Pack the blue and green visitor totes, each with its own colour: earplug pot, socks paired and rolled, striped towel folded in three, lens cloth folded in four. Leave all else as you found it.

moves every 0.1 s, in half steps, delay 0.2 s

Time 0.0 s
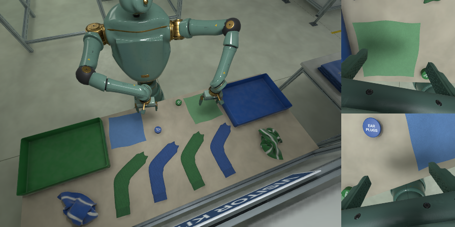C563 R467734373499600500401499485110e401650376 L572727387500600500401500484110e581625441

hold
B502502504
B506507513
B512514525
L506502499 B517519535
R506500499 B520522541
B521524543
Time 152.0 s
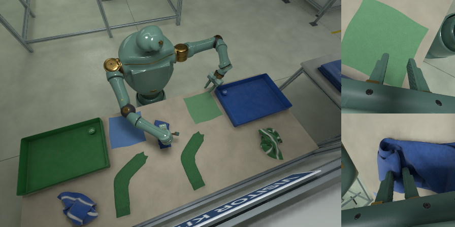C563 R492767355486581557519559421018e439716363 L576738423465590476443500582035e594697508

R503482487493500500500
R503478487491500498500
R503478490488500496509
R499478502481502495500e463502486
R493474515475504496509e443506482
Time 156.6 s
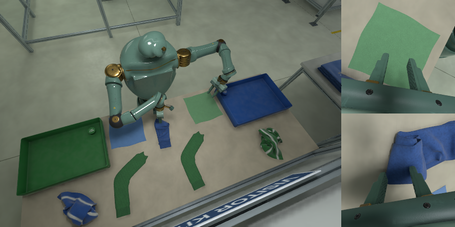C563 R488764370503597475510475404043e426715345 L580738411465590476443500582035e598697497

R500520497
R500516497499500502497
R500514497500500500509
R500510500
hold
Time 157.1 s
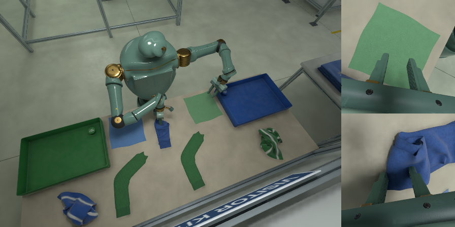C563 R489770369503595469510469405040e427719346 L580738411465590476443500582035e598697497

hold
hold
R498504499
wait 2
R498504499502500501495
R500504497
R500504497503500500495
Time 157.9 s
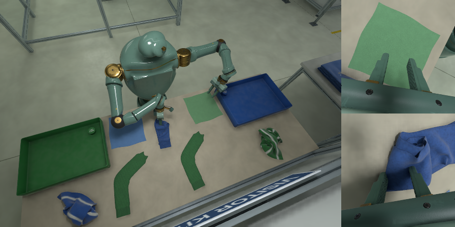C563 R489771369503595469510469405042e426720346 L580738411465590476443500582035e598697497

hold
R500502497503500500495
hold
R501502498503500500495
hold
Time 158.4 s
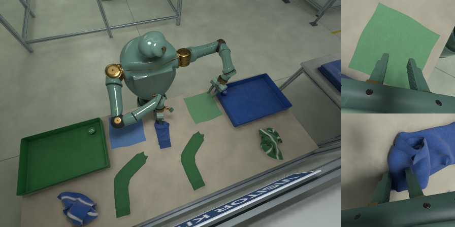C563 R489771368503595470510470405028e426720346 L580738411465590476443500582035e598697497

R498502499502500501495
R498502499503500502500
R500502500503500500495
R500502500
R500502500500500500496
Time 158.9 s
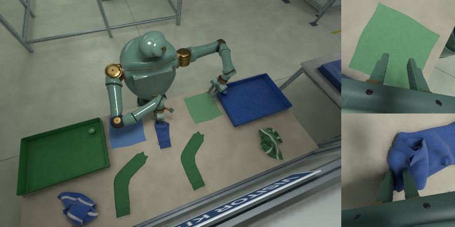C563 R489771368503596472510472405018e425720346 L580738411465590476443500582035e598697497

R500502500502500501500
R500502500502500501497
hold
R498502499500500500497
hold
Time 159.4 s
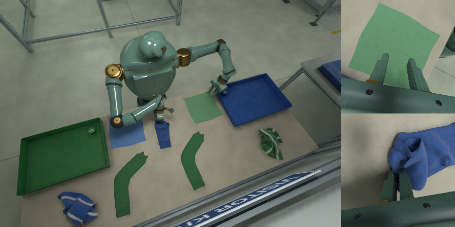C563 R489771368503596472510472404007e425720346 L580738411465590476443500582035e598697497

hold
R499504502
hold
R500502500500500500504
R500502500
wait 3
R498498499504498501500
R500492497512498501500
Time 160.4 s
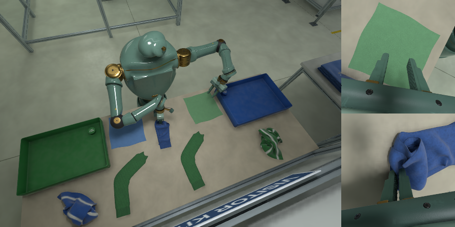C563 R489771368503596472510472405006e425720346 L580738411465590476443500582035e598697497

R500484493519498502500
R503478490520496503500
R503474487522494501500
R503474487522496501500
R502474484520496503500
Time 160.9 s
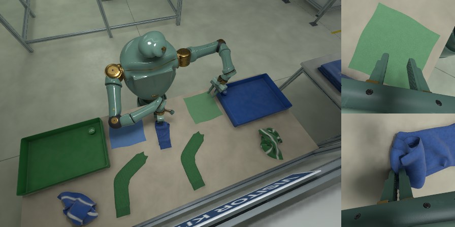C563 R489768366502599484513484402006e423719346 L580738411465590476443500582035e598697497

R505474484518494503500e498494499
R506476482518494503500
R505478481518496503500
R504480478519496502500
R506484479519496502500
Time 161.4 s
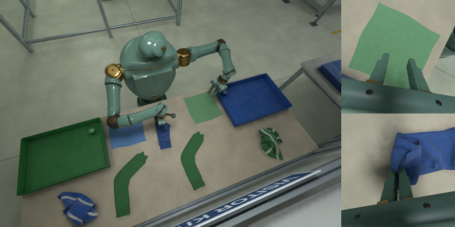C563 R491761362499600502517502402006e421717345 L580738411465590476443500582035e598697497

R505488476518496503500
R507490475518496503500
R505492474518496503500
R505494474518496503500
R507494475518496503500
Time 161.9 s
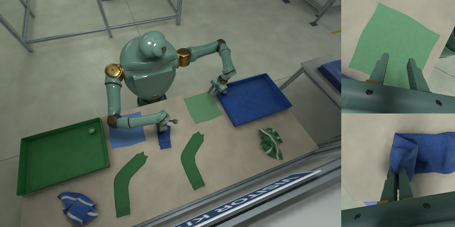C563 R492758355496598519520519404005e423715345 L580738411465590476443500582035e598697497

R507494475518496503500
R505496474518498503500
R505500474515498504500
R505504476512498504500
R506508479510500503500
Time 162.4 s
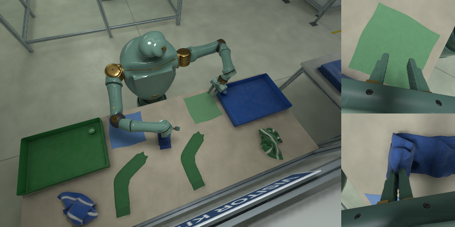C563 R494757348492594534522535409005e427713345 L580738411465590476443500582035e598697497

R504510478510500503500
R505510476512500501500
R505508476510500503500
R506508479509500502500
R504506485507500500500
